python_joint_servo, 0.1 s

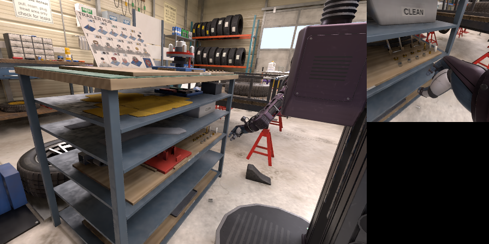R joints 21 78 -83 117 -23 -57 171, 360 -342 511, 50 30 -81, 52 -85 0, 22, tips 13 15 105, 12 63 106, 5 37 63, -9 34 55, -18 33 50. Torso joints 416. Base. Camera 98 605 891, 51 -81 -30, -84 -55 5
arm.servo_j([0.369, 1.361, -1.450, 2.038, -0.410, -1.000, 2.991])
arm.gripper.move(0.022)
arm.move_thumb(0.013, 0.015, 0.105)
arm.move_index(0.012, 0.063, 0.106)
arm.move_middle(0.005, 0.037, 0.063)
arm.move_ring(-0.009, 0.034, 0.055)
arm.move_little(-0.018, 0.033, 0.050)
torso.move(0.416)
base.move(0.000, 0.000, 0.000)

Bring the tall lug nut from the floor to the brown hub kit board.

arm.servo_j([0.372, 1.368, -1.450, 2.046, -0.405, -1.001, 2.987])
arm.move_thumb(0.013, 0.016, 0.105)
arm.move_middle(0.005, 0.036, 0.062)
torso.move(0.390)
